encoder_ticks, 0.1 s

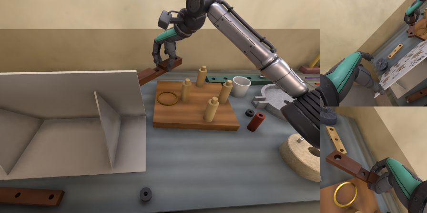R joints 91 23 -53 75 64 -78 4, 673 -55 136, 1 0 -100, 79 61 0, 30, tips 15 23 124, 24 69 126, 7 69 125, -10 43 56, -22 42 51. L joints 95 67 -21 106 86 -115 21, 442 350 346, 0 0 -100, -99 17 0, 96, tips 15 12 123, 24 -105 124, 6 -106 125, -10 -40 66, -21 -39 60. Torso joints 146. Base. Head -4 29. Camera 203 -6 385, 72 -6 -69, -7 -100 2
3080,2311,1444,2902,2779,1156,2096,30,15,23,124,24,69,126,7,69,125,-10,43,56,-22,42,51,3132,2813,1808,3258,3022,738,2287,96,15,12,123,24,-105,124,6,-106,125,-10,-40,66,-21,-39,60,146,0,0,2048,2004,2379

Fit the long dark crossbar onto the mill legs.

3081,2351,1485,2901,2868,1123,1951,15,18,49,117,23,55,122,6,58,121,-11,43,55,-21,42,51,3132,2813,1808,3258,3022,738,2287,96,15,12,123,23,-106,124,6,-106,125,-10,-41,67,-20,-38,60,146,0,0,2048,2004,2381
